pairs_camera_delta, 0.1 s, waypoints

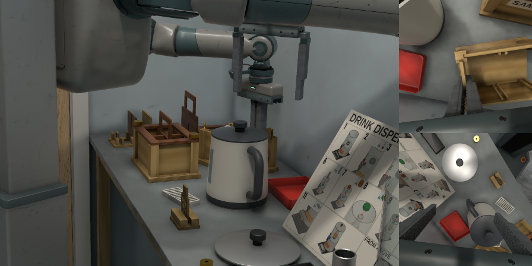R 146 -92 1406, -3 96 27, -90 -15 41, 128. L 157 23 1789, -3 96 27, -63 -23 74, 5. Base. Camera 597, 3 -96 -27

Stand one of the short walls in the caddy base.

R: position x=+0 y=+0 z=+0 rotation rx=+0.0 ry=+0.0 rz=+0.0 | L: position x=-1 y=+25 z=+8 rotation rx=+0.3 ry=+0.1 rz=-0.1 grip=-5 | base forward=+0 left=+1 turn_left=+0.0
